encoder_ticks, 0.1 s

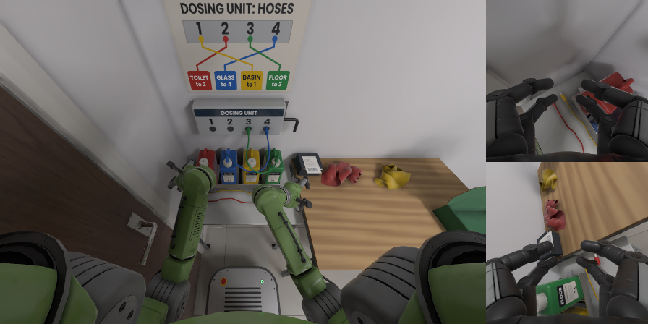R joints -27 -38 53 97 80 126 -3, 423 -250 234, 40 -71 -58, -68 19 -71, 37, tips 18 -27 131, 18 27 131, -18 23 147, -18 -23 147. L joints -15 -32 54 101 103 114 -64, 484 257 263, 52 52 -68, 81 -54 20, 37, tips 18 26 131, 18 -26 131, -18 -23 147, -18 23 147. Torso joints 741. Base. Head 0 52. Camera 107 0 841, 62 0 -79, 0 -100 0
1735,1619,2647,3151,2955,3479,2009,37,18,-27,131,18,27,131,-18,23,147,-18,-23,147,1881,1679,2663,3192,3221,3341,1316,37,18,26,131,18,-26,131,-18,-23,147,-18,23,147,741,0,0,2048,2047,2639

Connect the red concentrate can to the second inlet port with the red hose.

1687,1618,2612,3090,2923,3484,2003,37,18,-26,131,18,26,131,-18,23,147,-18,-24,147,1907,1677,2617,3173,3210,3333,1393,37,18,26,131,18,-26,131,-18,-24,147,-18,24,147,741,0,0,2048,2048,2639
